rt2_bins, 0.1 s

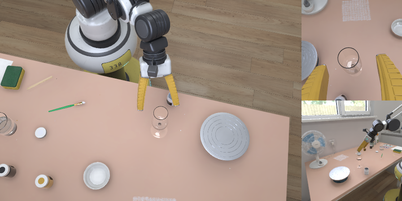R 509 -21 205, 51 -24 -83, -42 -91 0, 92. Camera 751 -205 971, -33 21 -92, 54 84 0

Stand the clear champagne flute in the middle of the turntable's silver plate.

0 131 127 119 128 128 128 44
